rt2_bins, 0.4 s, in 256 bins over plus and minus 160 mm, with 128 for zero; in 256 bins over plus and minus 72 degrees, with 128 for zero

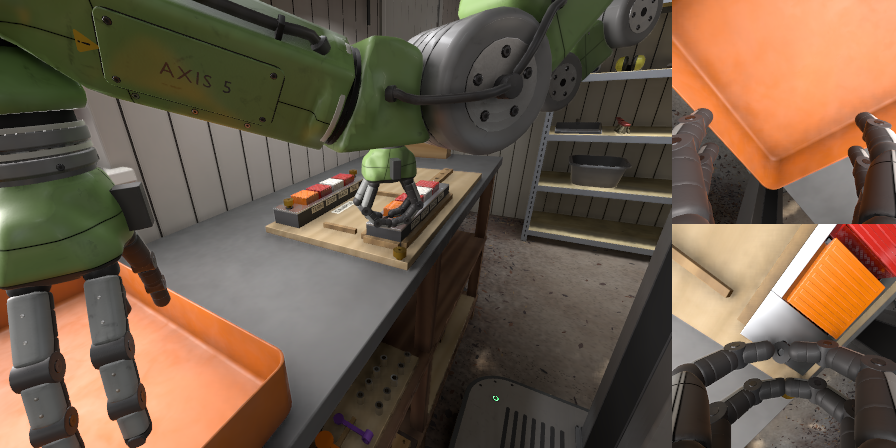R 378 158 911, 0 -2 -100, -78 -63 1, 10, tips 19 -15 131, 18 11 129, -18 7 130, -18 -5 130. L 413 598 967, 0 0 -100, 83 -56 0, 126, tips 18 74 147, 18 -74 147, -18 -74 147, -18 74 147. Base. Camera 156 652 1152, 52 -75 -40, -83 -55 -6

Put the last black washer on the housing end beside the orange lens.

0 123 133 127 124 128 128 242 128 127 129 128 131 130 128 129 129 128 126 130 128 128 128 128 128 128 0 128 128 128 128 128 128 128 128 128 128 128 128 128 128 128
